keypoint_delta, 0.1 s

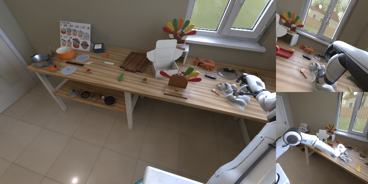R 687 619 646, -1 81 58, 39 -53 75, 30, tips 23 31 156, 23 102 158, 9 62 105, -14 57 94, -30 56 85. Base. Camera 1600, 0 72 69, 100 0 0

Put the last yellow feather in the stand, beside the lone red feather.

R531509494490500499509501500t500500500i500500500m500499499r500500500l500500499 B500500500
